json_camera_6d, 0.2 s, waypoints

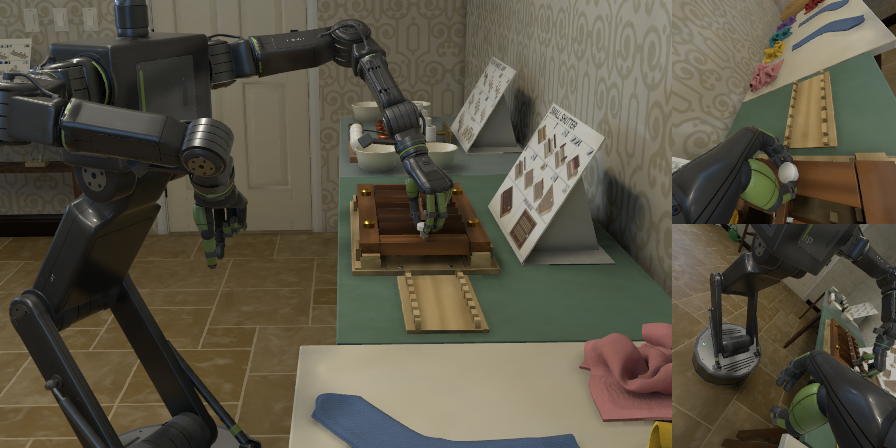R -194 49 1315, 2 95 30, -3 -30 95, 26, tips 15 26 124, 23 68 126, 7 67 125, -10 41 66, -21 39 60. L 179 0 1684, 2 95 30, -53 -25 81, 22, tips 15 -28 124, 24 -65 125, 6 -65 125, -11 -43 56, -22 -42 51. Base. Camera 588, -2 -95 -30
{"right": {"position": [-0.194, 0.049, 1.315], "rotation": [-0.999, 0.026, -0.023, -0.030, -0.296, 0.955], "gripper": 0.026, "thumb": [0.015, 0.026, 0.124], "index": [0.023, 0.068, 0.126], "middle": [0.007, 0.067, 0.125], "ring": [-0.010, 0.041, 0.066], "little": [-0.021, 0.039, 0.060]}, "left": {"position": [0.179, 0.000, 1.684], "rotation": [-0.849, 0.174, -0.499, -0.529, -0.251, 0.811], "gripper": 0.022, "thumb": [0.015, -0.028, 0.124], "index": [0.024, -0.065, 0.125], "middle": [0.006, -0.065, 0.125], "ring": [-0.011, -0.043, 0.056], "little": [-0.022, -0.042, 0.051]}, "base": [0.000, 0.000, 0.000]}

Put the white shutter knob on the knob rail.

{"right": {"position": [-0.194, 0.049, 1.314], "rotation": [-1.000, 0.023, -0.021, -0.027, -0.297, 0.955], "gripper": 0.025, "thumb": [0.015, 0.026, 0.124], "index": [0.023, 0.068, 0.126], "middle": [0.007, 0.067, 0.125], "ring": [-0.010, 0.041, 0.065], "little": [-0.021, 0.039, 0.060]}, "left": {"position": [0.178, 0.001, 1.683], "rotation": [-0.815, 0.188, -0.548, -0.579, -0.241, 0.779], "gripper": 0.008, "thumb": [0.015, -0.031, 0.124], "index": [0.024, -0.063, 0.125], "middle": [0.006, -0.064, 0.125], "ring": [-0.010, -0.042, 0.056], "little": [-0.022, -0.041, 0.052]}, "base": [0.000, -0.001, -0.001]}
